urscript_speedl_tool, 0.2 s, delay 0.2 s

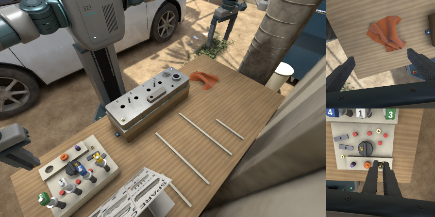R -421 512 161, 0 100 0, -79 0 -61, 12. L 314 442 828, 0 100 0, -83 0 -56, 128. Base. Camera 1482, 1 79 61, 100 -1 0

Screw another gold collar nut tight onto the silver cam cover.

speedl(in_tool([0.005, -0.264, -0.007, -0.01, 0.02, -1.56]), a=5) # right
rq_move(255) # right
speedl(in_tool([0.000, 0.000, 0.000, 0.00, 0.00, 0.00]), a=5) # left
rq_move(1) # left
set_base([0.000, 0.000, 0.00])
